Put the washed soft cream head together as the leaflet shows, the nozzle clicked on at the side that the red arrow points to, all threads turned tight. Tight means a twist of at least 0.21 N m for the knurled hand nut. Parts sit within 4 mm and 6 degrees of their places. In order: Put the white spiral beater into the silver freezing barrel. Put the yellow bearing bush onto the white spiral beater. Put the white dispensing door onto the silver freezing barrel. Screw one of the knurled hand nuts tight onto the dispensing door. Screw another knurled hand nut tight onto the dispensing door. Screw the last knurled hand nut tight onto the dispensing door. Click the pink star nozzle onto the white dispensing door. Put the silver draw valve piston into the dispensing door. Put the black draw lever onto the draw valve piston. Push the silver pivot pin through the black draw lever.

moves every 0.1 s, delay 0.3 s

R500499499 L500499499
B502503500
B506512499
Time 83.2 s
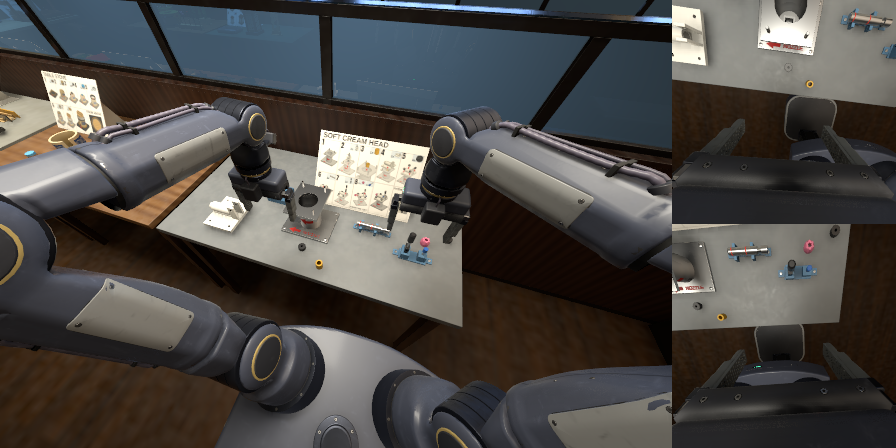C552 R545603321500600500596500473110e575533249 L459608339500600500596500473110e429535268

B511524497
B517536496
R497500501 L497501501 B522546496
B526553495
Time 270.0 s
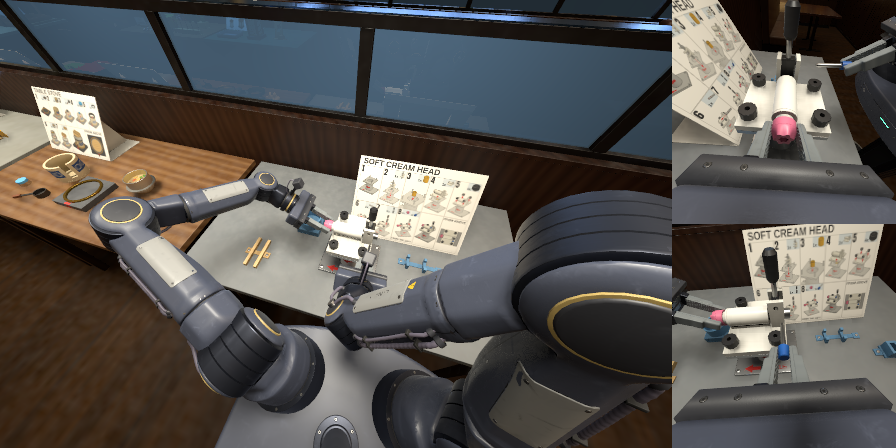C552 R518636321523554581596499473015e545535264 L495644356583550477473500404034e396590315

R501499499500500500500
hold
hold
hold
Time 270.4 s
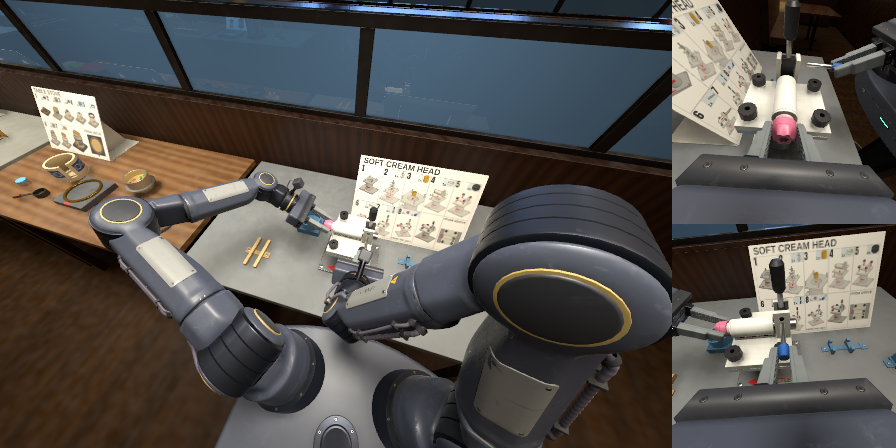C552 R519636326524550584596500473015e540537267 L495644356583550477473500404034e396590315

hold
hold
R501500498
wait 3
R502500504 L506499497
R503500509 L510499495
R504500512 L512499495
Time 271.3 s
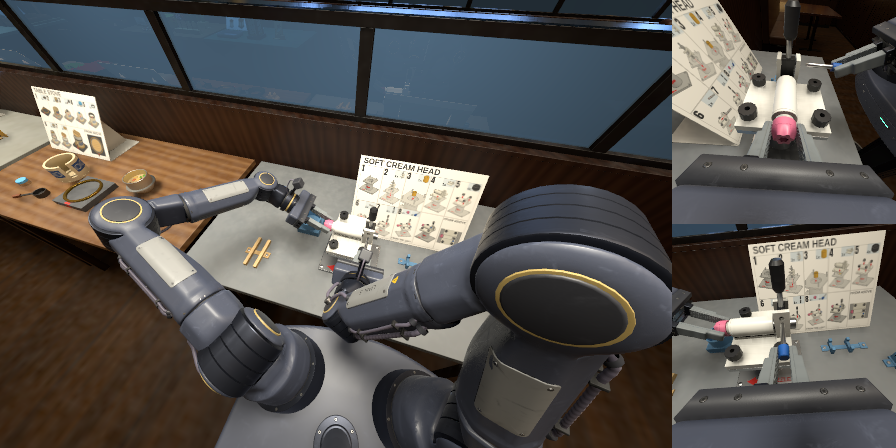C552 R519636326524550583596500473015e541537267 L495644356583550477473500404034e396590315

R505499511 L514499494
R505499510 L513499494
R505499510 L510499495
R505500510
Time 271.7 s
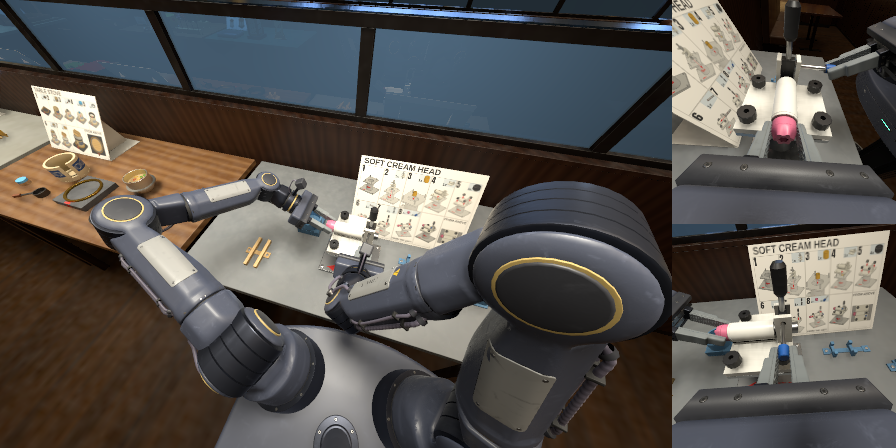C552 R520636330524550583596499473015e542538269 L498644355583550477473500404034e397590316

R505499510
R505499510
R505499510
R504499510
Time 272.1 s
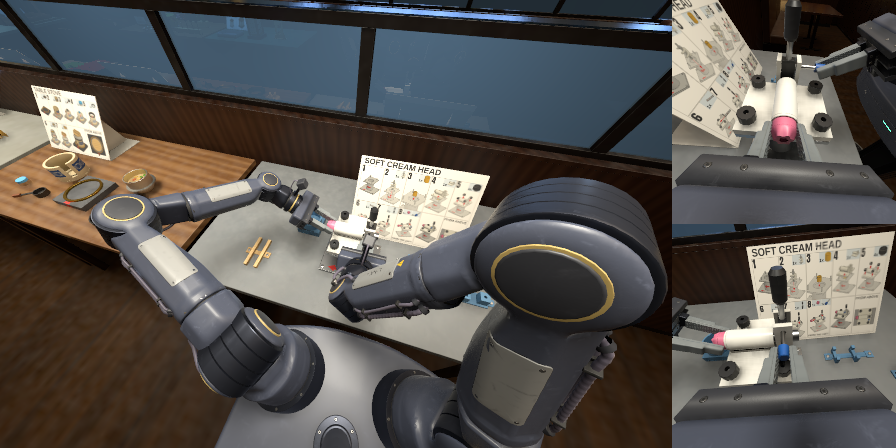C552 R522636335524550583596500473015e544538271 L498644355583551477474500404034e398589316

R504499510501500500500
R503499506
hold
hold
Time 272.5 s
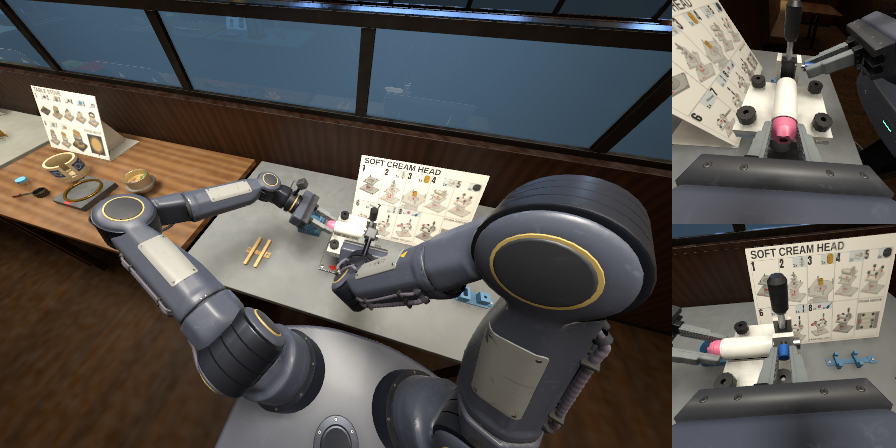C552 R523636341524550583596499473015e545539273 L498644355583551477474500404034e398589316

hold
hold
hold
hold
R502499499500500500515 L504499497
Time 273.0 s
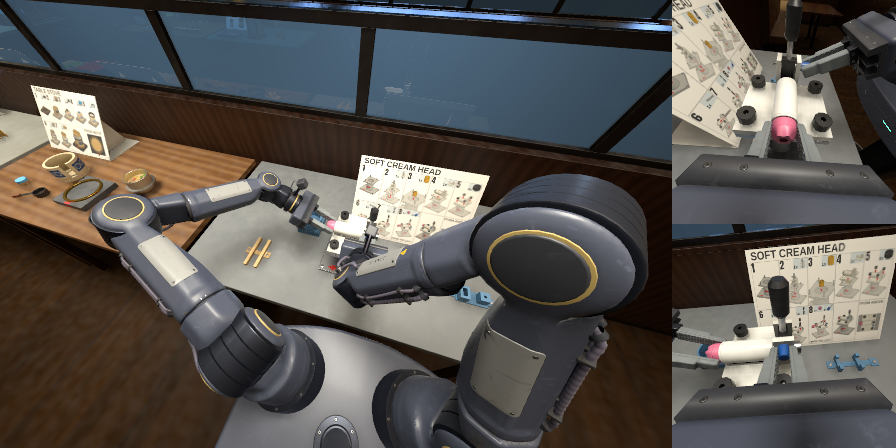C552 R524636341524550583596499473015e545539273 L498644355583551477474500404034e398589316

L499499498
L498499499
L498499499
hold
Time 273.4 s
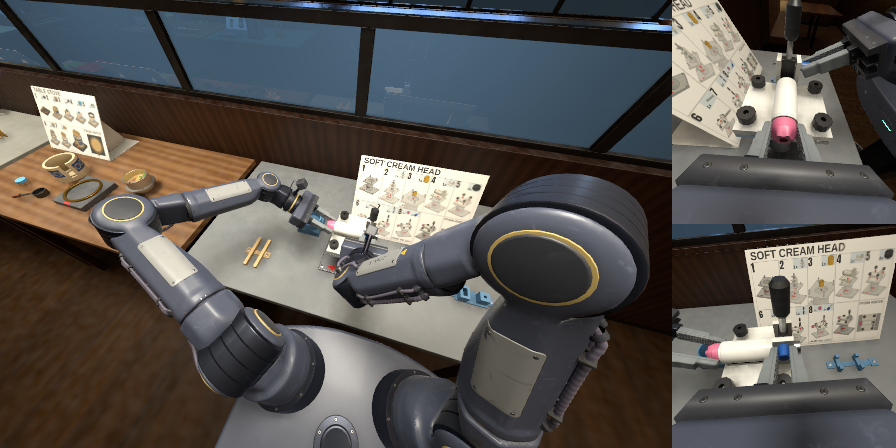C552 R523636341523550583596499473015e545539273 L497644355583551477473500404034e397589316

R500500499
hold
hold
hold
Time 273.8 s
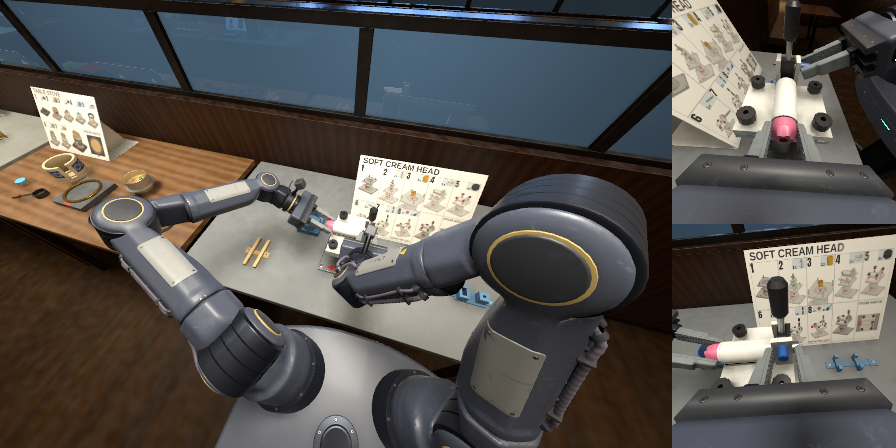C552 R523636341524550583596499473030e544539273 L497644356584550477473500404034e396590316

R500499497
R496499485
R493499472
R498496468
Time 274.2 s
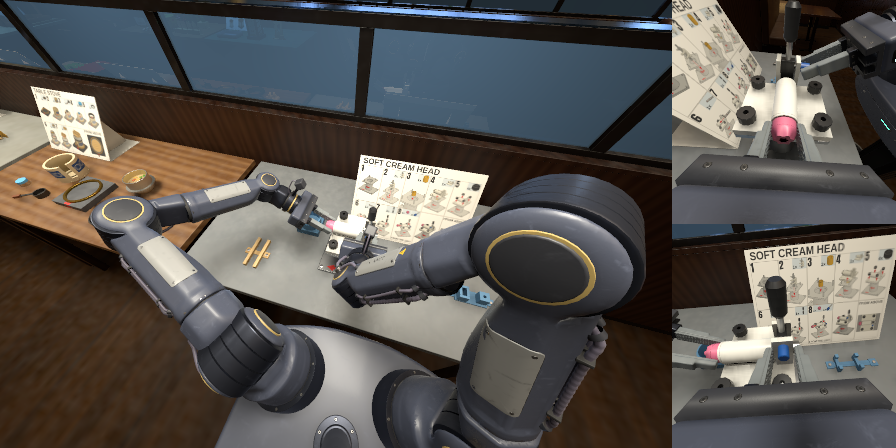C552 R523636341524550583596499473030e544539273 L497644355584550477473500404034e396590316

R508492472
R525485476
R537480480
R539480485
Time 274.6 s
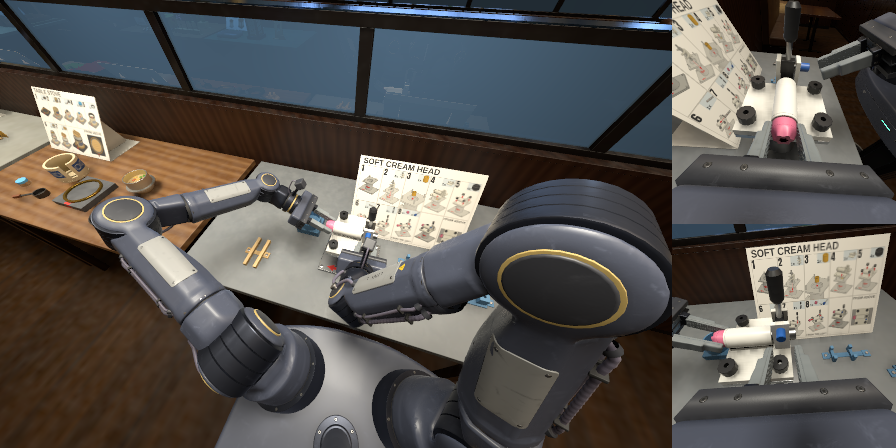C552 R522635331523550584596499473030e543538270 L497644355584550477473500404034e396590316

R531484491
R517491495
hold
R501499499
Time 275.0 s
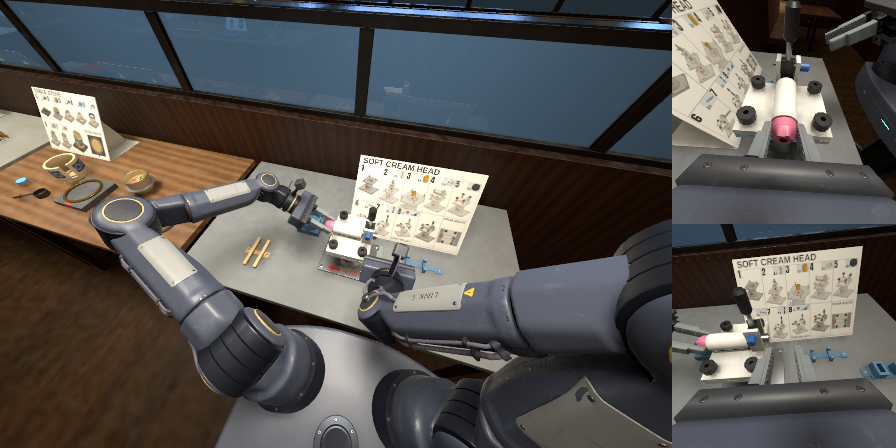C552 R536627324523550584596500473030e558533258 L497644356584550477473500404034e396590316

hold
L498499499500500500516
hold
hold
hold
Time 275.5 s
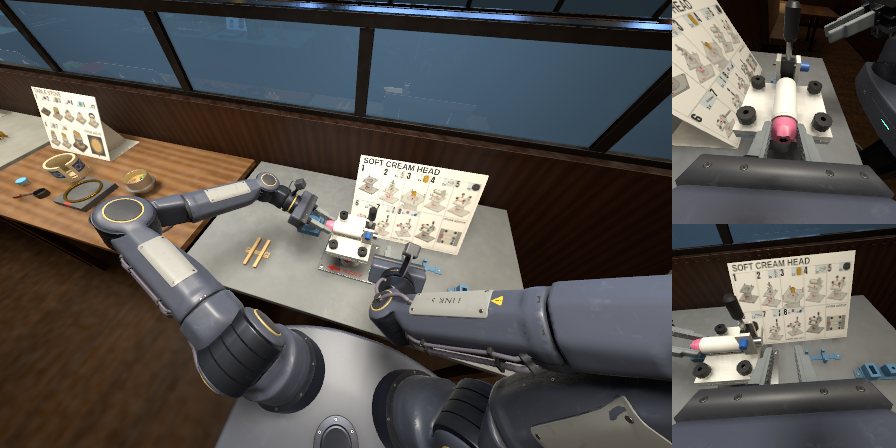C552 R539626324524550583596499473030e563532253 L497644356584550477473500404034e396590316

hold
hold
L498499500
L485499503
L470498508
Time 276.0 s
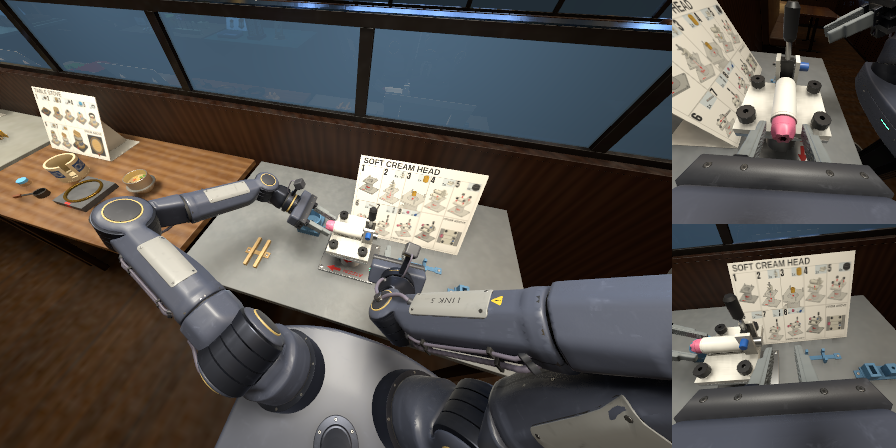C552 R539626324524550583596499473030e563532253 L496644356584549477473500404050e396590316

L458491512
L454483512
L460476510
L472475507
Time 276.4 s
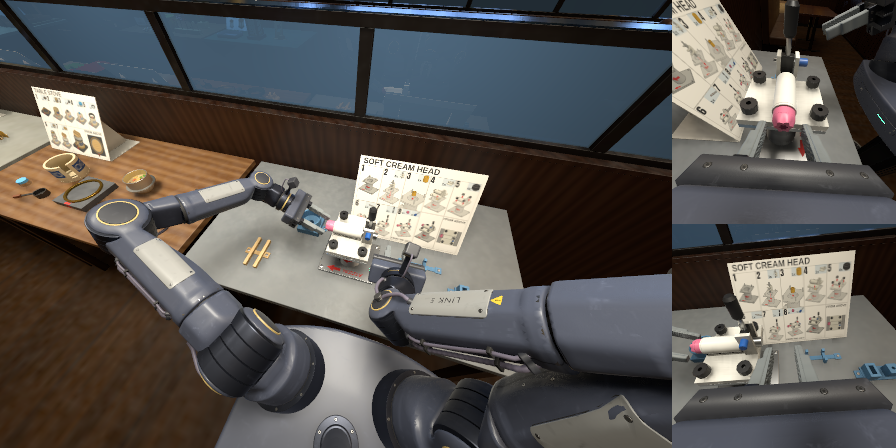C552 R539626324524550583596499473030e563532253 L490643358584550477473500404050e394591313

L486483504
hold
hold
hold
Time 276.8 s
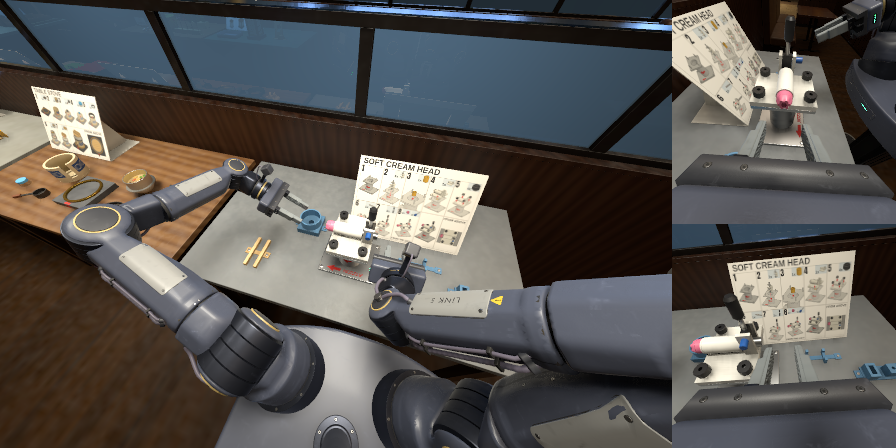C552 R539626324524550583596499473030e563532254 L474635362584550477473500404050e391587307

L501499498
hold
hold
hold
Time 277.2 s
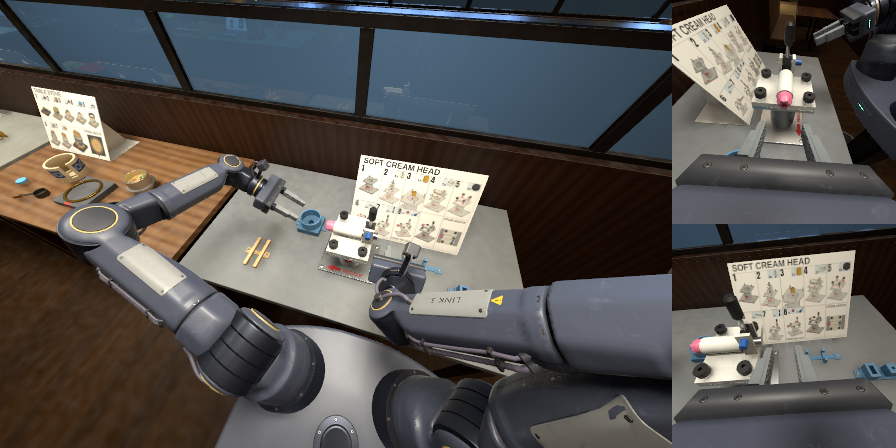C552 R539626324524550583596499473030e563532253 L472634363584550477473500404050e391586307

hold
hold
hold
hold
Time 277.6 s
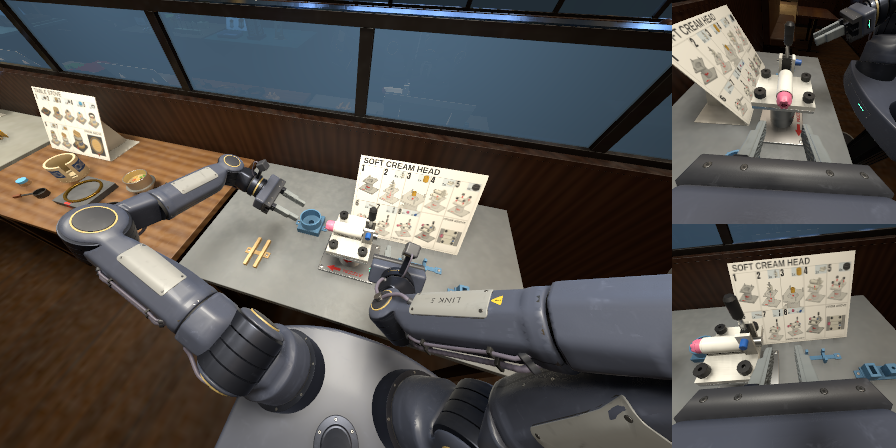C552 R539626324524550583596499473030e563532253 L472634362584550477473500404050e391586307

hold
hold
hold
hold
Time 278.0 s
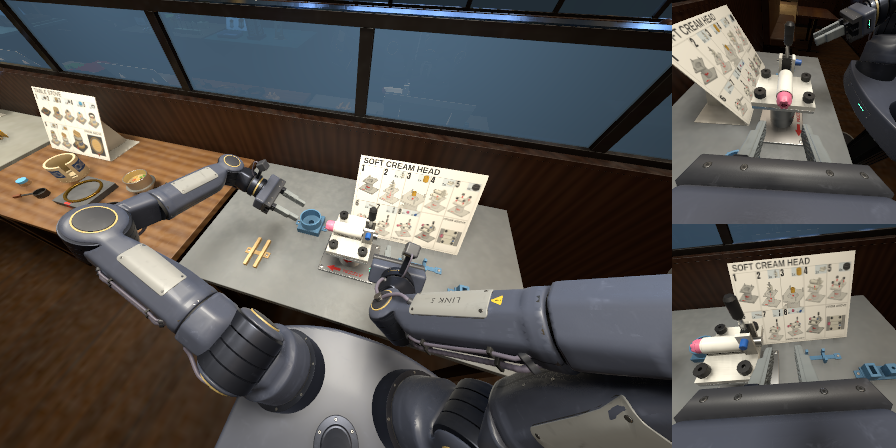C552 R539626324524550583596499473030e563532253 L472634362584550477473500404050e391586307

done
